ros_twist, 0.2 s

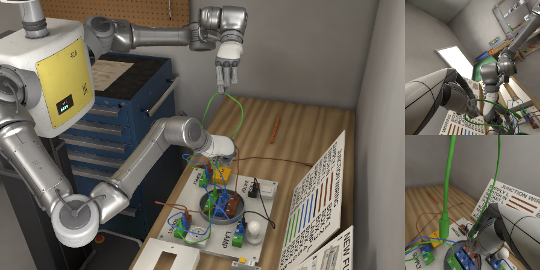R 595 43 206, -18 33 -93, 87 49 1, 0, tips 17 38 134, 18 59 136, 7 48 68, -11 47 60. L 596 75 422, 8 -34 -94, -20 92 -34, 0, tips 19 -46 123, 20 -58 124, 7 -49 67, -11 -47 60. Base. Camera 912 -895 966, -30 77 -56, 94 35 -3

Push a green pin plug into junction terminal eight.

right_twist: {linear: {x: -0.044, y: 0.004, z: -0.033}, angular: {x: -0.04, y: -0.04, z: -0.68}}
right_gripper: {position: 0.000}
right_thumb: {thumb_x: 0.000, thumb_y: 0.000, thumb_z: 0.000}
right_index: {index_x: 0.000, index_y: 0.000, index_z: 0.000}
right_middle: {middle_x: 0.000, middle_y: 0.000, middle_z: 0.000}
right_ring: {ring_x: 0.000, ring_y: 0.000, ring_z: 0.000}
left_twist: {linear: {x: 0.016, y: 0.050, z: -0.079}, angular: {x: 0.00, y: 0.00, z: 0.00}}
left_gripper: {position: 0.000}
left_thumb: {thumb_x: 0.000, thumb_y: 0.000, thumb_z: -0.005}
left_index: {index_x: 0.000, index_y: 0.000, index_z: 0.000}
left_middle: {middle_x: 0.000, middle_y: 0.000, middle_z: 0.000}
left_ring: {ring_x: 0.000, ring_y: 0.000, ring_z: 0.000}
cmd_vel: {linear: {x: 0.000, y: 0.000}, angular: {z: 0.00}}
